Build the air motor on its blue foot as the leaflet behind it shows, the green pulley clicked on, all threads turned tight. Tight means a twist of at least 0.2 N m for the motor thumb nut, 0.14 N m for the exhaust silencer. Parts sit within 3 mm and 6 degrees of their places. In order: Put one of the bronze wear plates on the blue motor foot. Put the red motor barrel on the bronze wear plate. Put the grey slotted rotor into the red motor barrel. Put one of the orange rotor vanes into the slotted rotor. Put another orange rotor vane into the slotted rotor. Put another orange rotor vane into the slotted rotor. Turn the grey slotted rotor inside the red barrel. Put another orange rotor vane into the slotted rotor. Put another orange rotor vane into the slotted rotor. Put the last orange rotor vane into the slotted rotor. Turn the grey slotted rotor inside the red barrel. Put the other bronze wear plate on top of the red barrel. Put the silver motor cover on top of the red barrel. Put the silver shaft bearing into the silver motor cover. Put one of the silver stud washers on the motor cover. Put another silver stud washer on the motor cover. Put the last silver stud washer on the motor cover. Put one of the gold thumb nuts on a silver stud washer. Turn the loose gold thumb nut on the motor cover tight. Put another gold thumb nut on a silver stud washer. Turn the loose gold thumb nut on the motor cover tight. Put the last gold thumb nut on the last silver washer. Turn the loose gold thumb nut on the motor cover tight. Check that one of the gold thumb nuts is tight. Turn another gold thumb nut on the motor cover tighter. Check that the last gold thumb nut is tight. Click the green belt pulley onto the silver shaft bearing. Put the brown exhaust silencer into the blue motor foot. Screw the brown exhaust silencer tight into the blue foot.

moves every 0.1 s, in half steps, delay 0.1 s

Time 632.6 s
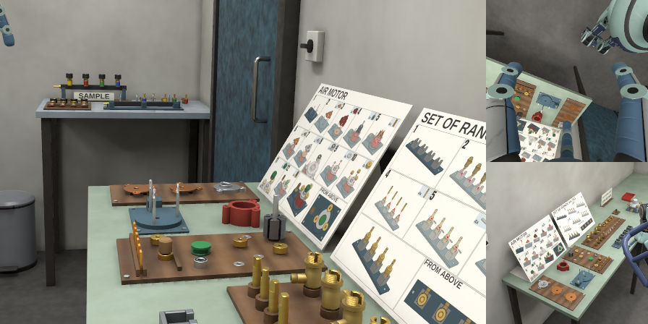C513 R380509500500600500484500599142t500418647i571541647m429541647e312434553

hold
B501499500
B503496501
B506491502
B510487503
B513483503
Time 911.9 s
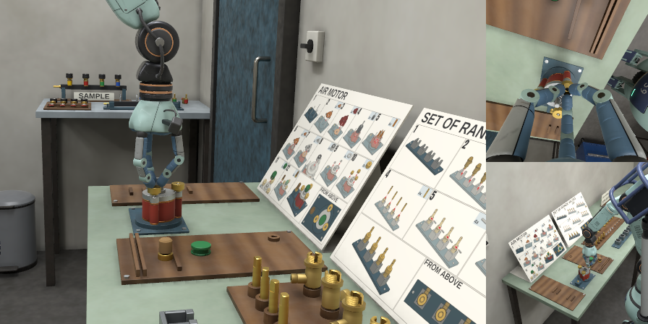C513 R462570510500600499400500497008t500488646i510506646m489506646e408441498

R500512500500590500500m500500501
R501512502500612500500
R501510502500614500500
R502512499500614500500i500502501
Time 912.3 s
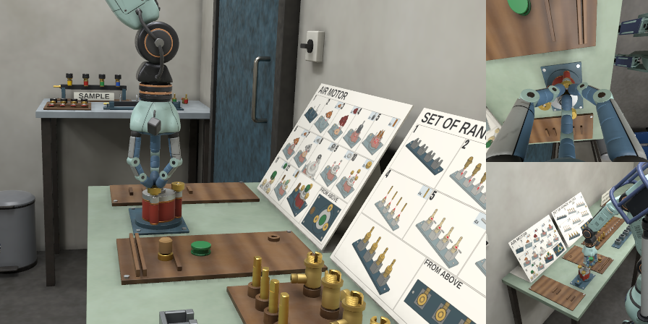C513 R462570510500600500412500548008t500488647i511505646m490506646e408441498

R502512499500614500500
R500512500500614500500i500502502m500501502
R500512500500614500500
R500512500498614501500i500503502m499501502
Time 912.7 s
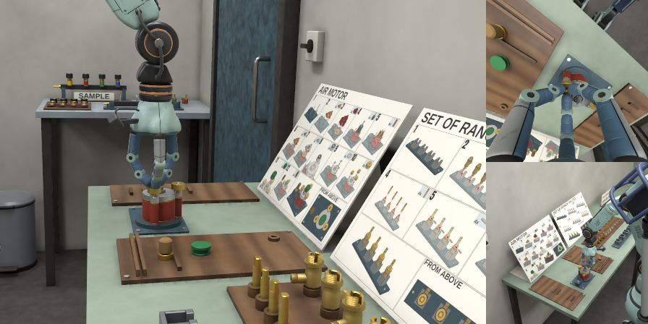C513 R462570511500600500478500598008t500487647i511505646m490505646e408441497

R499512498499616503500
R499512498501616502500i500504502m499502502
R497512499500616500500
R498512501498614501500t500502499i500505501
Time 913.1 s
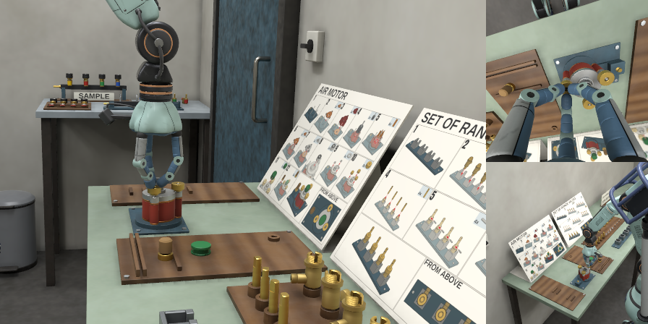C513 R463570510500600501559499581008t500487647i510504646m490505646e408441497

R498514501499616503500i500505501m499503501
R498514501501614502500t500501500
R498512501501614502500i501505502
R498512501501614502500m499503502
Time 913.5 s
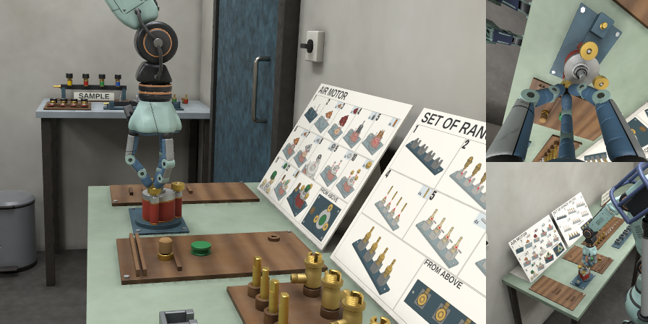C513 R462570510501600500600499510007t500488646i509506646m490506646e408441497

R501512502501614502500
R501512502501614502500
R500514500500614500500i502504502
R500514500500614500500
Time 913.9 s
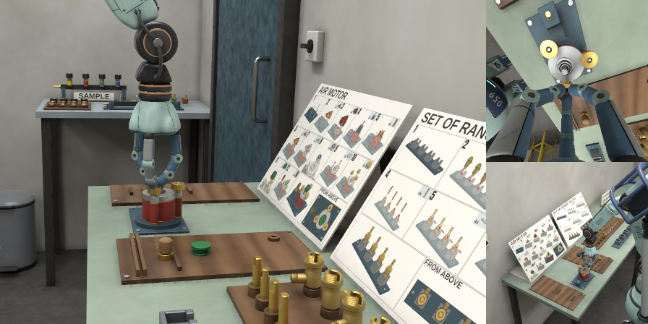C513 R462570510500600500574500432007t500488647i509506647m489506647e408441497

R501514502501616502500i503505502
R501514502501618502500t500499500
R500514500500618500500
R500514500500616500500m499501502
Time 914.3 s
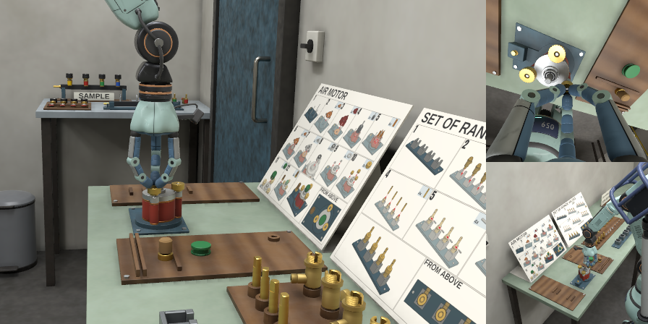C513 R462570510500600500499500400008t500488647i509506647m490507647e408441498

R500514500500616500500i504504502
R500514500500616500500
R500514500500608500500
R500514500500568500500
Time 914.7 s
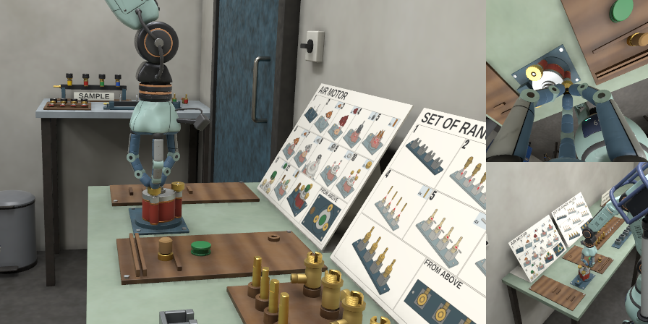C513 R462570510500600499424500435008t500488647i510507647m490507647e408441498

Ri503503502
Rm497500502
hold
R502512499
R502506499m496500502
R502500499500494500500
